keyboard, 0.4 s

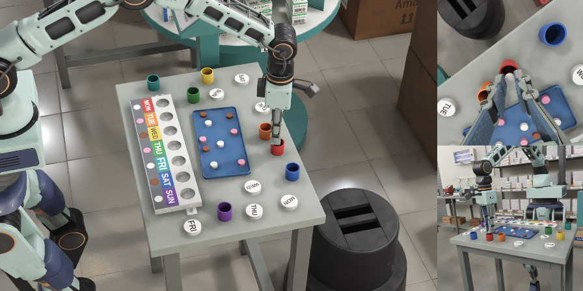R 124 1266 1307, -1 100 -1, -12 -1 -99, 16. Camera 1329, -1 71 71, 100 1 0

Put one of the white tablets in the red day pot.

> d4 f3 x1
